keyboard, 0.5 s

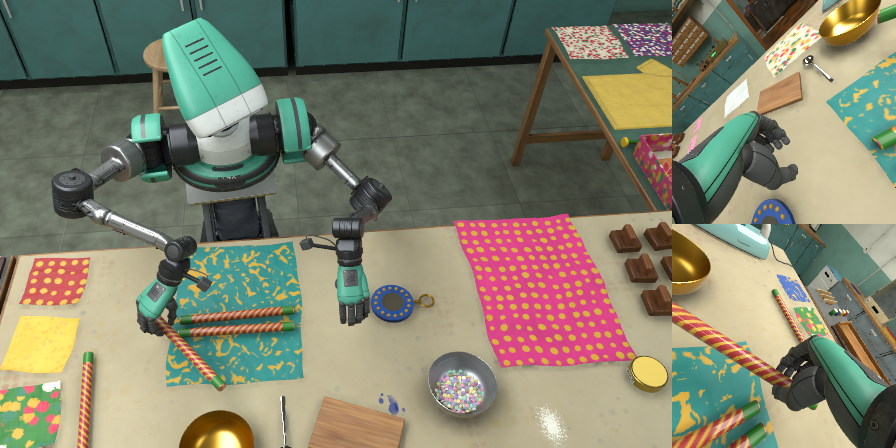R -402 1311 820, 0 100 0, -67 0 -74, 18, tips 15 29 124, 21 62 126, 4 62 125, -13 61 122, -28 58 109. L 40 1300 861, 0 100 1, -10 -1 100, 33, tips 15 -23 124, 21 -70 126, 4 -71 125, -13 -71 122, -27 -74 109. Base. Camera 2270, 1 75 66, 100 -1 0

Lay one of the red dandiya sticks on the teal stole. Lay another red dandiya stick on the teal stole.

R> d36 f3 w8 q17 x15
